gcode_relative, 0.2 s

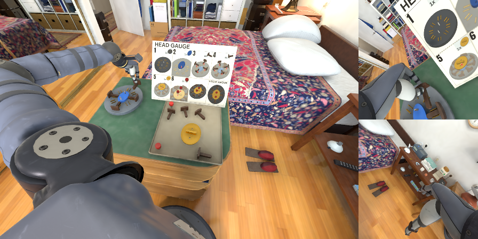R 539 -212 294, 0 0 -100, 80 -60 0, 96, tips 15 -12 123, 21 106 124, 4 106 125, -13 107 122, -28 104 102. L 460 649 107, 0 -1 -100, -86 -51 0, 0, tips 15 -37 124, 17 -57 126, 7 -45 63, -10 -42 56, -22 -42 51. Base. Camera 109 49 553, 49 41 -77, 64 -77 0

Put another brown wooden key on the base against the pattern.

T2 G91 G1 X1.6 Y49.0 Z-9.3 A0.4 B0.2 C-0.8 S0.0
